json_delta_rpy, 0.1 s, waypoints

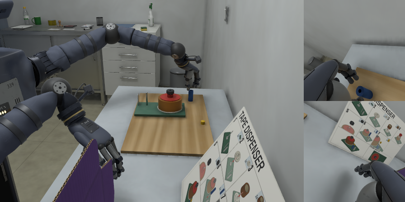R 539 -61 118, 0 0 -100, 100 0 0, 96, tips 15 -12 123, 21 106 124, 4 106 125, -13 107 122, -28 104 102. L 555 680 90, 0 0 -100, -31 -95 0, 37, tips 15 -21 124, 24 -73 125, 6 -73 125, -10 -41 66, -21 -39 60. Base. Camera 918 -535 556, -40 83 -40, 90 43 -1

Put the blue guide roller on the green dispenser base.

{"right": {"position": {"x": -0.2, "y": 0.4, "z": 0.4}}, "left": {"position": {"x": -0.8, "y": 0.4, "z": -9.3}, "grip": 0.36, "thumb": {"thumb_x": 0.0, "thumb_y": -2.5, "thumb_z": 0.0}, "index": {"index_x": -0.2, "index_y": 0.5, "index_z": -0.3}, "middle": {"middle_x": 0.0, "middle_y": 1.5, "middle_z": 0.0}, "ring": {"ring_x": -0.1, "ring_y": -0.1, "ring_z": -0.2}, "little": {"little_x": 0.1, "little_y": 0.8, "little_z": -0.4}}, "base": {"forward": 0.1, "left": -0.3, "turn_left": 0.0}}
